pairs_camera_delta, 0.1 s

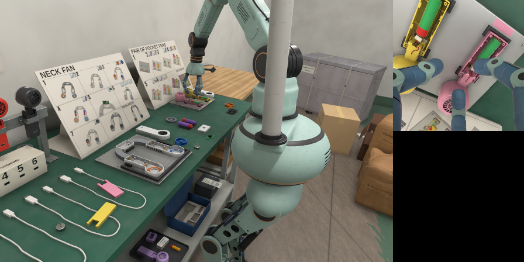R -14 -204 1436, -9 89 44, -41 37 -83, 40, tips 0 -28 147, 24 14 147, -24 14 147. Base. Camera 1315, 8 -90 -44

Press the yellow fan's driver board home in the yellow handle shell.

position x=+12 y=-5 z=+30 rotation rx=-0.1 ry=+1.5 rz=+0.7 grip=+1 thumb thumb_x=+0 thumb_y=+0 thumb_z=+0 index index_x=+0 index_y=+0 index_z=+0 middle middle_x=+0 middle_y=+0 middle_z=+0 | base forward=+0 left=+0 turn_left=+0.0
